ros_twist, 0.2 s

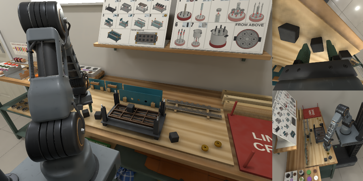R 371 209 50, 0 0 -100, -73 69 0, 50. Base. Camera -120 -298 560, 79 32 -52, 36 -93 -3

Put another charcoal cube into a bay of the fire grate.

twist: {linear: {x: 0.003, y: -0.002, z: -0.034}, angular: {x: 0.00, y: 0.00, z: 0.00}}
gripper: {position: 0.050}
cmd_vel: {linear: {x: 0.000, y: 0.000}, angular: {z: 0.00}}
